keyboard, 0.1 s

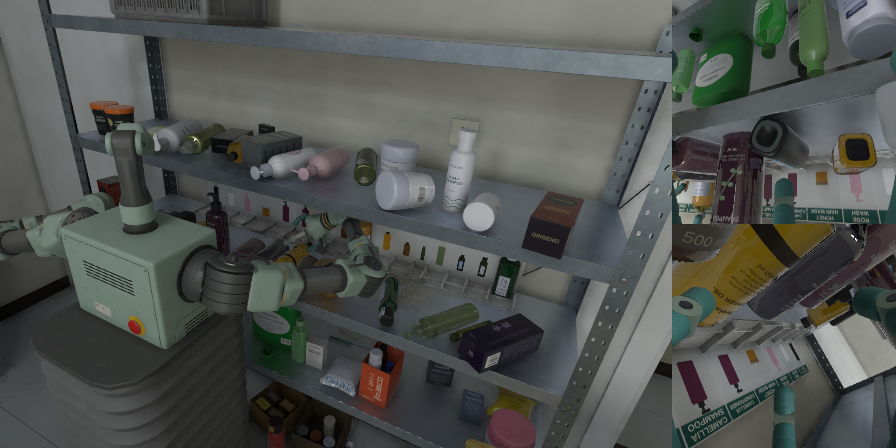R -99 672 1247, -66 65 39, -71 -70 -3, 101, tips 0 -59 147, 51 29 147, -51 29 146. L -606 740 1219, 43 85 30, -85 27 45, 142, tips 0 82 147, 71 -41 147, -71 -41 147. Base. Camera 1766, 2 44 90, 100 -5 0

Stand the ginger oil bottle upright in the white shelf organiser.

R> d2 f11 w7 k5 e2 l1
